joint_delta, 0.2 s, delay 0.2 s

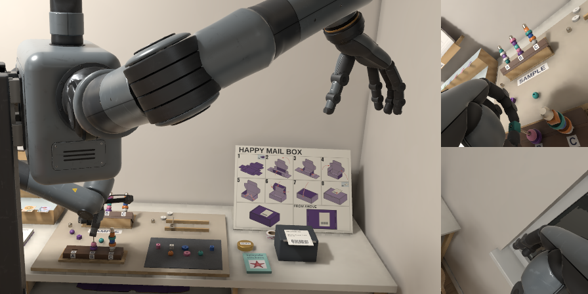R joints 7 106 18 101 -80 75 -162, 498 -346 607, 0 0 -100, 100 0 0, 96, tips 17 -13 122, 29 106 123, 6 107 125, -18 107 121. L joints -54 21 -26 122 -38 -85 113, 148 341 92, -12 4 -99, -5 -100 -3, 2, tips 17 -32 107, 25 -57 109, 6 -45 66, -13 -41 60. Torso joints 832. Base. Camera -92 -1062 782, 40 87 -28, 91 -40 5

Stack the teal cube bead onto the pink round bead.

R500506496497505495498500t500500500 L480519504464493609587501t500501500i500499500m500500499r500500500 T499 B500500500
